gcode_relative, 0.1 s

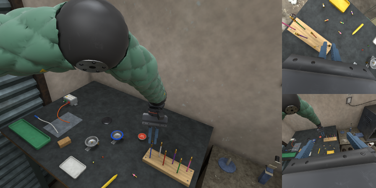R 637 -119 560, 53 78 -34, 84 -55 5, 110. L 789 343 144, -10 -49 -87, -98 21 0, 15. Camera 648 -154 727, 12 83 -54, 99 -11 6

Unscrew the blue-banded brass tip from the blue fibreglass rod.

T1 G91 G1 X-0.2 Y-1.1 Z0.3
T2 G91 G1 X0.7 Y-1.9 Z0.5 A0.1 B0.1 C-12.7 S14.8
